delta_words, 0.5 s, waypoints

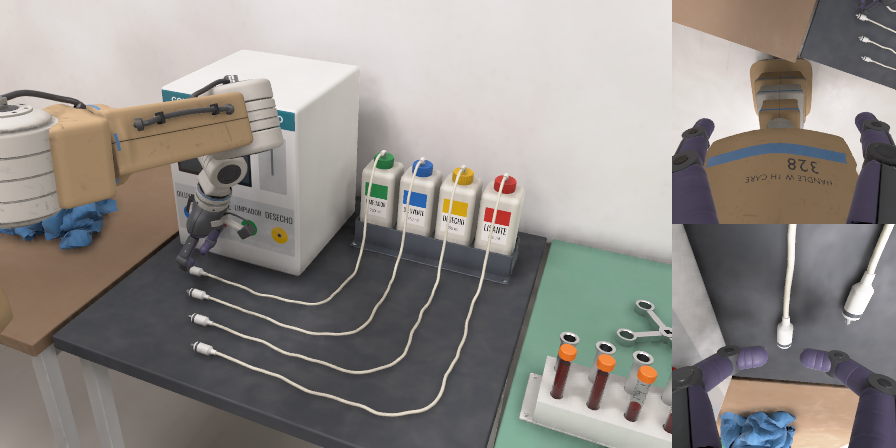R -247 659 980, -30 94 18, -39 5 -92, 26, tips 0 -22 130, 0 21 131. L -521 202 783, 0 100 0, 100 0 -6, 126, tips 0 75 146, 0 -74 147. Camera 695, 1 51 86, 100 -2 0

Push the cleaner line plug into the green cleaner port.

R left 6 down 38 away 5 cw 1 close 11t500506500i500495500 L right 0
